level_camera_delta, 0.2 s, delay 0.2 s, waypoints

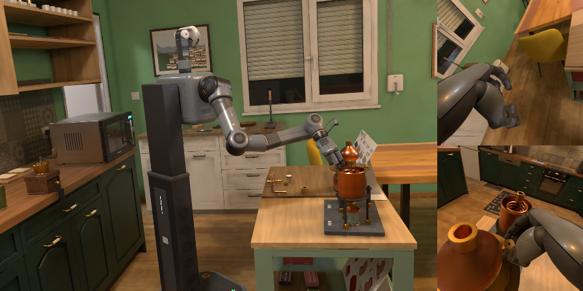R 476 457 1655, 42 90 -5, -13 0 -99, 17, tips 16 30 123, 25 64 124, 6 64 124, -13 41 57. L -42 296 2619, 0 100 0, -81 0 -59, 17, tips 17 -23 108, 26 -69 109, 6 -44 75, -13 -40 67. Base. Camera 1464, -2 20 98, 100 8 0

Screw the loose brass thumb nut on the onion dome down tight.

R500501500500509501485t503513497i499491498m500493498r500501499 L500500501500500500501t500501500i500500500m500500499r500500499 B500500500
